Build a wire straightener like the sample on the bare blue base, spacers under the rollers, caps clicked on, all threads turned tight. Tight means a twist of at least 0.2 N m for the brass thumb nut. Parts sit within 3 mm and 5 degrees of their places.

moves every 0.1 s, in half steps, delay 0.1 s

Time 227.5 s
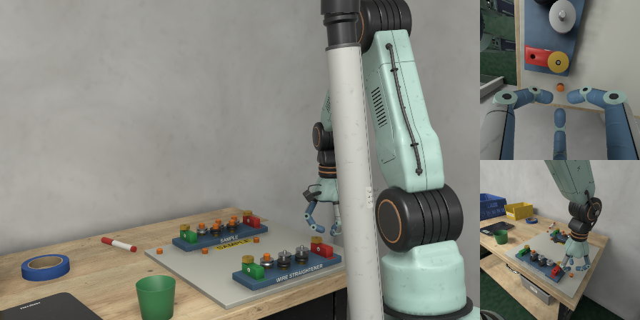C511 R556610573500600499474501596025t500480633i518510633m482510633e567484515

R500514498500498500500
hold
hold
hold
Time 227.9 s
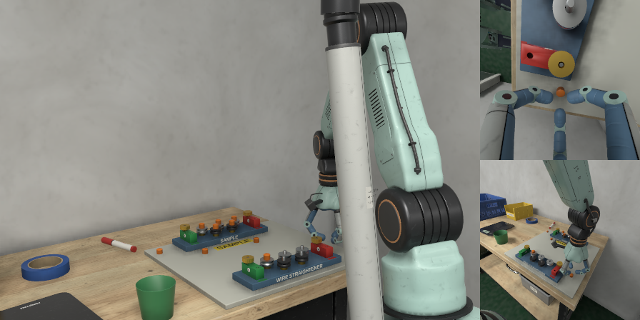C511 R556614573500600500471500596025t500480633i518510633m482510633e566485518

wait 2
R500510502
R500518502
R500520502
R500518502
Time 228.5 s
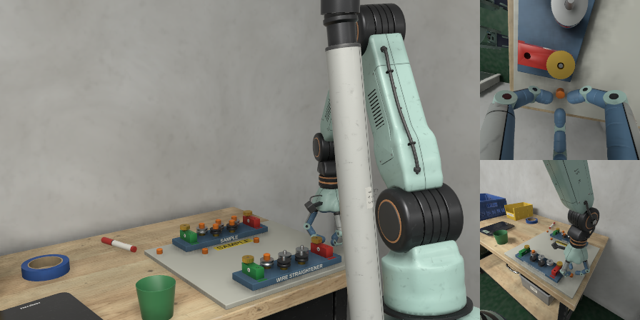C511 R556616573500600500471501596025t500480633i518510633m482510633e566486519

R498516502
R498514500
R500510500
R500506500
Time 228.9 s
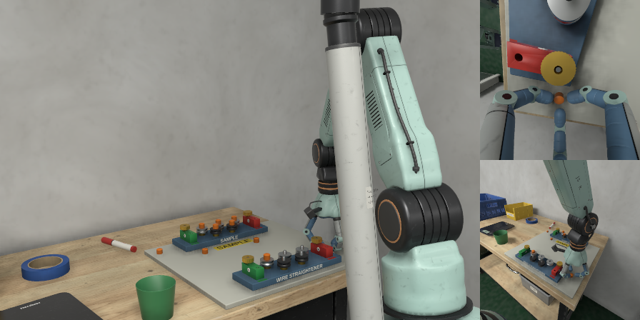C511 R555619573501600500471501596025t500480633i518510633m482510633e565487522

hold
hold
Rt500505500i496498500m505497500
hold
Rt500505500i496498500
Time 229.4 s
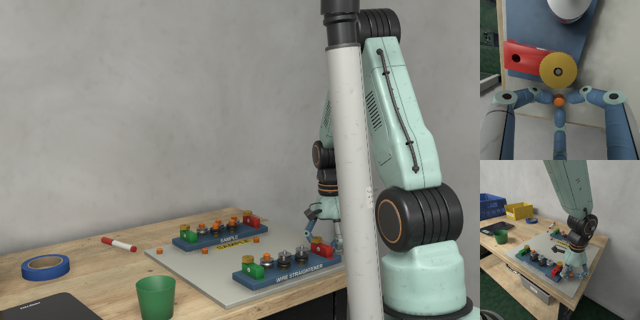C511 R555620573500600500471500596024t500481633i517510633m483510633e565488523

Rt500504500i495497500m505497500
Rt500504500m505497500
Rt500504500i496497500m505497500
Rt500501499i497498498m503498498
